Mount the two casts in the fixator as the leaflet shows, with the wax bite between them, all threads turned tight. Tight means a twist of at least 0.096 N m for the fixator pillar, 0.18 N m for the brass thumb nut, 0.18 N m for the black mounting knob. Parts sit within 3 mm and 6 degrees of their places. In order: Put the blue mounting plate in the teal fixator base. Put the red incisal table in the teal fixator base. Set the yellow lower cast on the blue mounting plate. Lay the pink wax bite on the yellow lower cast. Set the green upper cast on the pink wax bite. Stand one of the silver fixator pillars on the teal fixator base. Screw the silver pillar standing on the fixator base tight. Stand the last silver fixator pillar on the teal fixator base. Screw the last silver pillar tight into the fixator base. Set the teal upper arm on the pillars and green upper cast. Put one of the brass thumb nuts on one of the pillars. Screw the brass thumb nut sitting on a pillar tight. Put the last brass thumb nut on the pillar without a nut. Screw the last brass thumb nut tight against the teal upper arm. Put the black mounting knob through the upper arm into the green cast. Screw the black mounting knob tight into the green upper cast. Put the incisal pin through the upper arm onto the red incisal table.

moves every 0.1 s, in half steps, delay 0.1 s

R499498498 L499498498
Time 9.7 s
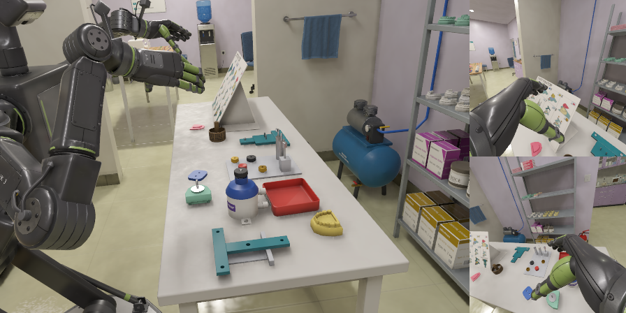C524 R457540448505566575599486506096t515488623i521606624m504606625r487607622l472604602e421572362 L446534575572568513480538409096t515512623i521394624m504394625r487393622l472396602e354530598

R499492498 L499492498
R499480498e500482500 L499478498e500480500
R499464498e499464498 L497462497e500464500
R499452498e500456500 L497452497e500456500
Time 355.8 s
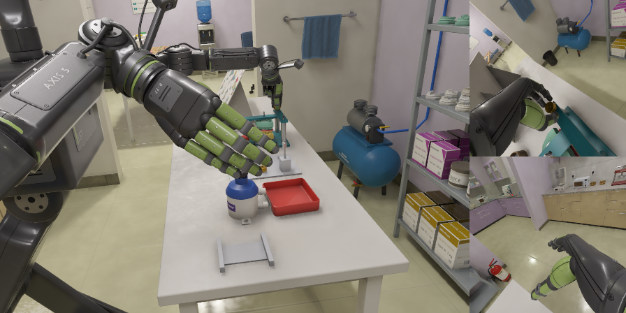C524 R497541362571564529538500408096t515488623i521606624m504606625r487607622l472604602e427538305 L527596573499600501478501402023t521472624i521432626m499437625r490459562l479459556e445543539

Lt497483496i498512498m504509497
Lt494487497i499511498m503505499
Lt494486496i500511497m503504498
Li502511497m503504498
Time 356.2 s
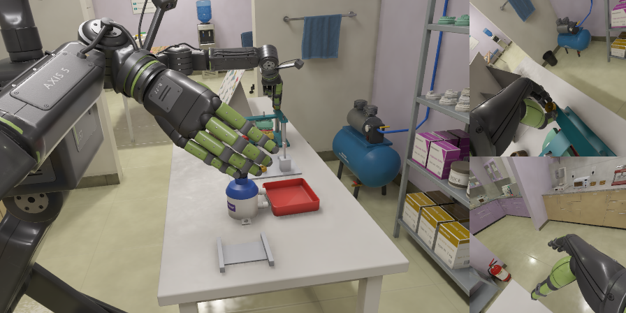C524 R497541362571564529538500408096t515488623i521606624m504606625r487607622l472604602e427538305 L527596573499600501478501402017t519469624i520435626m503440625r490459562l479459556e445543539

Lt494485495i502512497m504504497
Lt495484495i502512497m504505497
Lt495483495i501513497m504505497
Lt497482495i500513497m503506497
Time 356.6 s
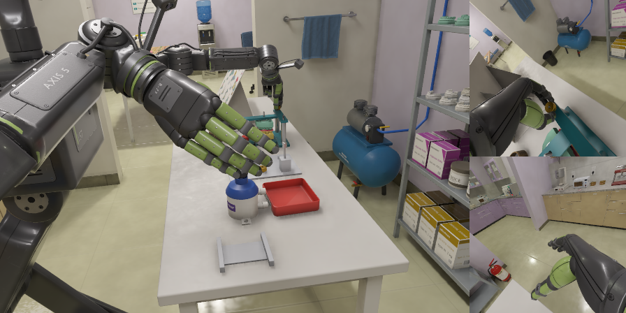C524 R497541362571564529538500408096t515488623i521606624m504606625r487607622l472604602e427538305 L527596573499600501478501402018t514470624i525438626m508436625r490459562l479459556e445543539

Lt498482495i499512497
Lt500482495i498511497
Lt499502500i503500500m501498500
Lt499505501i504497501m501495500
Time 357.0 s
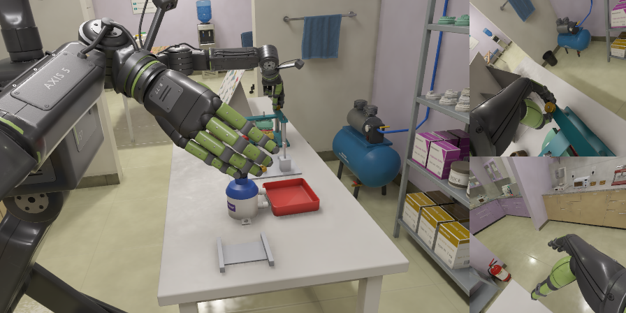C524 R497541361571564529538500408096t515488623i521606624m504606625r487607622l472604602e427538305 L528596573499600501478501402015t507468624i529443626m512434625r490459562l479459556e445543539

Lt501505501m499496500
Lt505504500i499494500m495499500
Lt510503500i493492500m490503500
Lt513501500i490492500m489506500
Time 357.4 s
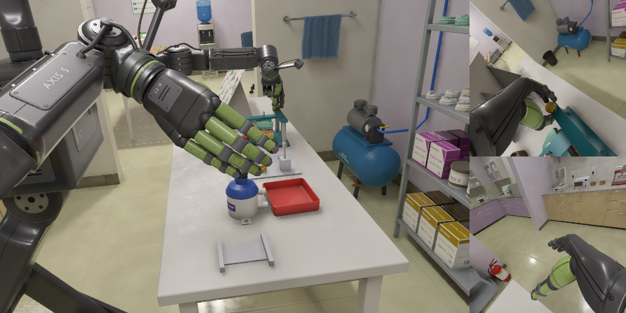C524 R496541362571564529538500408096t515488623i521606624m504606625r487607622l472604602e427538305 L527596573499600501479501402025t510474624i531437626m509430625r490459562l479459556e445543539

Lt510498500i491496500m492506500
Lt504492499i495503499m498507499
Lt499486497i497509498m502509498
Lt497483496i498512498m504510497
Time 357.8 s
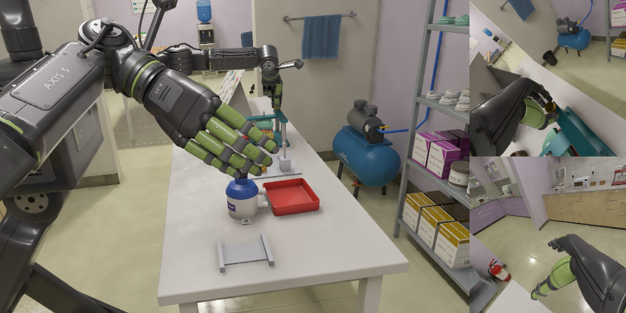C524 R497541362571564529538500408096t515488623i521606624m504606625r487607622l472604602e427538305 L527596573499600501478501402019t521470624i521434626m500438625r490459562l479459556e445543539

Lt494486496i499511497m503506498
Li500511497m503504498
Li501511497m503504498
Lt495485495i502511497m503504497
